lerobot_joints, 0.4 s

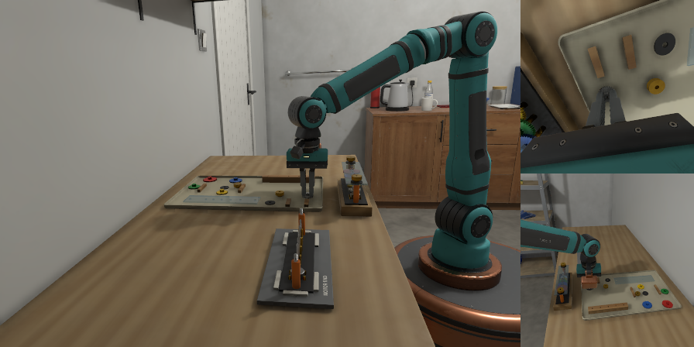R joints -10 2 113 0 66 120, 634 104 823, 0 0 -100, 94 -34 0, 10. Camera 871 1058 1160, -10 -96 -27, -99 12 -5
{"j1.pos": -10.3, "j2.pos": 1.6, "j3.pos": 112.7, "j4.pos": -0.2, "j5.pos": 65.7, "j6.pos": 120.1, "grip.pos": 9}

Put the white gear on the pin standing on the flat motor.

{"j1.pos": -10.3, "j2.pos": 0.6, "j3.pos": 110.4, "j4.pos": -0.2, "j5.pos": 69.1, "j6.pos": 120.1, "grip.pos": 0}
